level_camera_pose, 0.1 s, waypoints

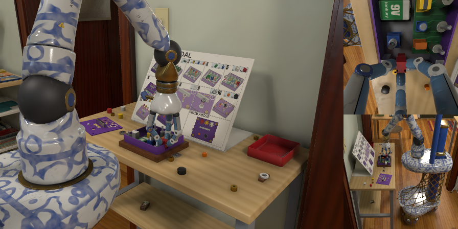R -19 382 846, -3 100 1, 95 3 31, 18, tips 0 -16 147, 15 9 147, -15 8 146. Base. Camera 432, 0 34 94, 100 0 0
R495595462497600501595503531018t500500500i500500500m500500500 B500500500

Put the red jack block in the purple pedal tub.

R495595462497600501595503531003t500501500i500500501m501500500
